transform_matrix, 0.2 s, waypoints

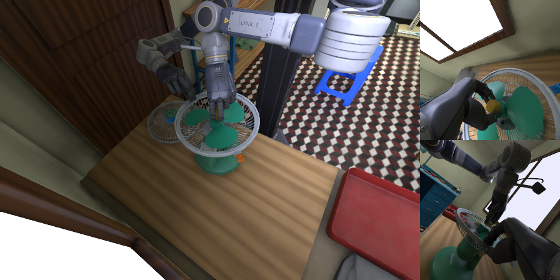R 432 -131 227, 17 63 -76, 20 74 65, 0, tips 16 41 123, 24 56 126, 10 56 126, -10 43 56, -22 41 51. L 465 0 257, 1 0 -100, -76 -65 0, 23, tips 15 -27 124, 24 -65 125, 6 -65 125, -10 -43 56, -22 -42 51. Base. Camera 788 240 686, -44 -38 -82, -56 82 -8
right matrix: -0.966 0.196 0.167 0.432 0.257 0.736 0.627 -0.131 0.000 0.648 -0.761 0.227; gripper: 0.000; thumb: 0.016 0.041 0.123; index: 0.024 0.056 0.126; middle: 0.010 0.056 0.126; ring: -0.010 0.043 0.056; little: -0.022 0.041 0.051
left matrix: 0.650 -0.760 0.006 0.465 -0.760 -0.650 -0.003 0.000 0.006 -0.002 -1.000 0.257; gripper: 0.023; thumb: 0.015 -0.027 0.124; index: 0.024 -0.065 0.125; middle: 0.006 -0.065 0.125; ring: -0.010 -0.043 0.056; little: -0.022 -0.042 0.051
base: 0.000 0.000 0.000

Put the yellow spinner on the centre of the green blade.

right matrix: -0.967 0.196 0.165 0.432 0.256 0.737 0.626 -0.131 0.001 0.647 -0.762 0.225; thumb: 0.019 0.063 0.113; index: 0.021 0.040 0.119; middle: 0.005 0.040 0.117; ring: -0.010 0.044 0.055; little: -0.021 0.041 0.051
left matrix: 0.650 -0.759 0.006 0.465 -0.759 -0.651 -0.003 0.000 0.006 -0.003 -1.000 0.255; gripper: 0.008; thumb: 0.017 -0.050 0.117; index: 0.022 -0.052 0.121; middle: 0.006 -0.055 0.121; ring: -0.010 -0.043 0.055; little: -0.021 -0.041 0.051
